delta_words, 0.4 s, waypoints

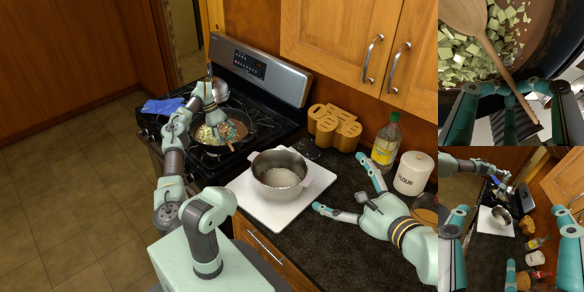R 235 596 507, -30 30 90, 93 -13 35, 142, tips 0 -82 147, 71 41 147, -71 41 147. L -61 954 1136, 31 88 -35, 92 -19 33, 5, tips 0 17 132, 6 -4 132, -4 -5 132. Camera 1061, -6 65 76, 100 9 0

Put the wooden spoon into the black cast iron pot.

R near 1 tipaway 0 L left 1 down 8 away 3 tipaway 0 close 5t500490494i487508489m512509489
